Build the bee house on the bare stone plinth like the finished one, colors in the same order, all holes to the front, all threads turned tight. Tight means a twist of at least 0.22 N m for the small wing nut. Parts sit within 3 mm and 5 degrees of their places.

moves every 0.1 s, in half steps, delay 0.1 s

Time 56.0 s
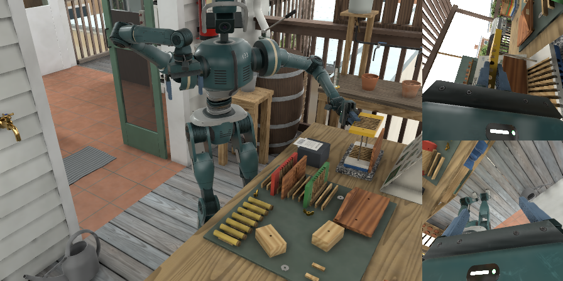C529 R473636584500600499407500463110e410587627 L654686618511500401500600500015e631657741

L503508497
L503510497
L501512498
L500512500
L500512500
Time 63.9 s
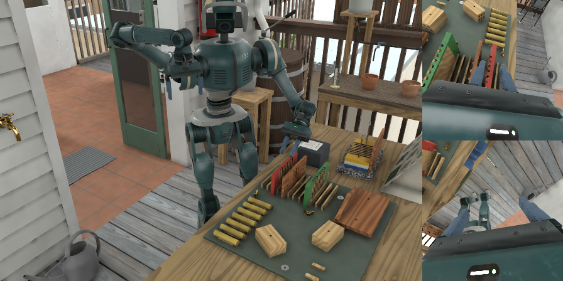C529 R473636584500600499407500463110e410587627 L568697572453562437419499559032e605695673

L497538501
L497544501
L500542500498500499500
L500540500e488514514
L500536500
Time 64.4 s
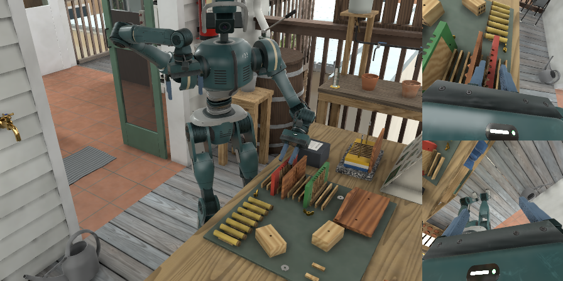C529 R473636584500600499407500463110e410587627 L568706573453562437419499559032e604698676

L500522500
hold
hold
L500500500500500500468
hold
hold
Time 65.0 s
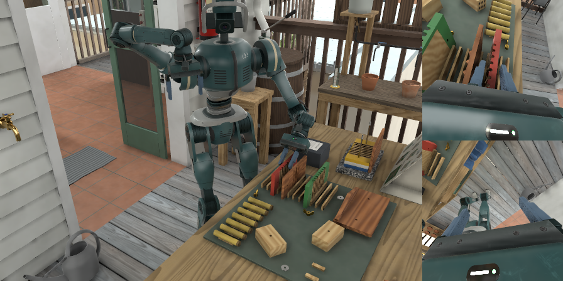C529 R473636584500600499407500463110e410587627 L568710573453562437419499559030e602699678

hold
hold
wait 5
L498498499
hold
hold
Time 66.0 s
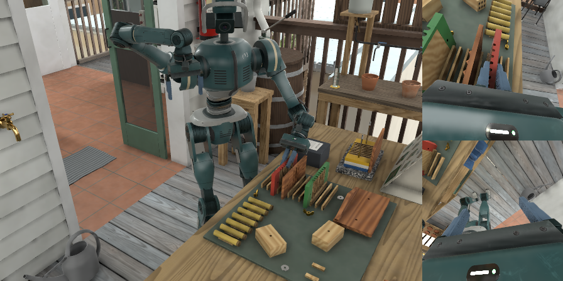C529 R473636584500600499407500463110e410587627 L568710573453562437419499559015e602699678

hold
L499474502
L499448502
L500422500
L502406501
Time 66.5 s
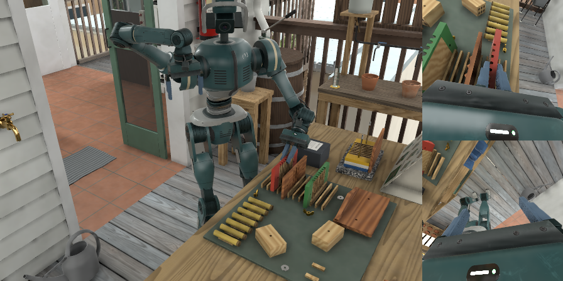C529 R473636584500600499407500463110e410587627 L568703573453562437419499559015e603698676

L507398505499500497500e515470463
L514402508496500494500e518470468
L534424518489500485500e528476495
L556458532482498475500
L569480538480498470500
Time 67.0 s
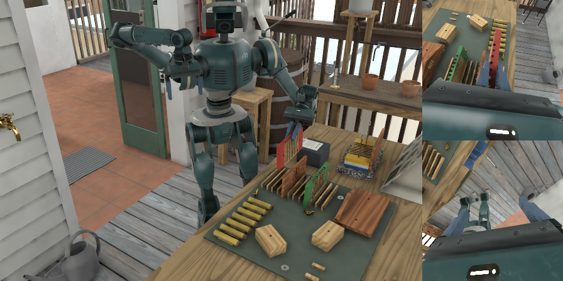C529 R473636584500600500407500463110e410586627 L573679575459562433419510558015e609691669

L569490538480500470500
L569494538478500469500
L567496537478498469500
L569494538479498467500e528496573
L571496536481498468500e523494575
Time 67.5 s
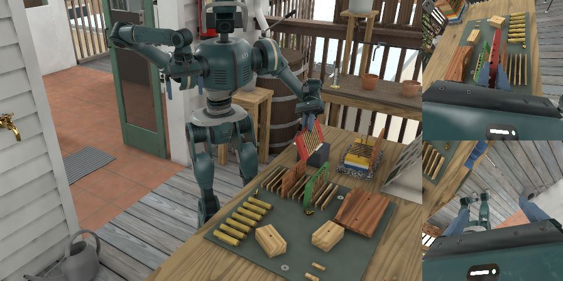C529 R473636584500600500407500463110e410586627 L592677586477557421427543552015e620689686

L570498536480498470500
L571498538478498469500
L571500538480500470500
L569500538480500470500
L571502536479498467500
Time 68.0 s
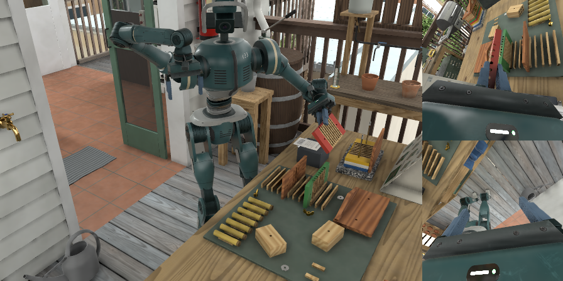C529 R473636584500600499407500463110e410586627 L612676596492545411443571541015e625686709

L571502538479498467500
L573502539480498470500
L573504539480498470500
L571506536478498469500
L570508536478498469500
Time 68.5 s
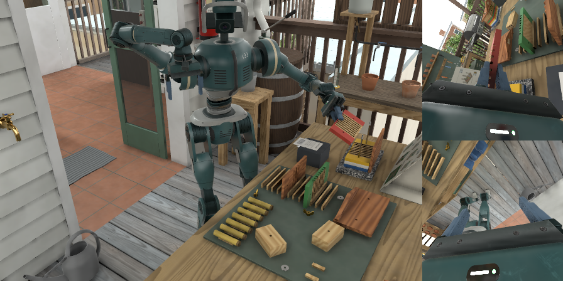C529 R473636584500600499407500463110e410586627 L631677606504527404466591524015e625678731

L573510539478498469500
L573508539480498470500
L570510536480498470500
L559514531482498475500
L538526523487500484500
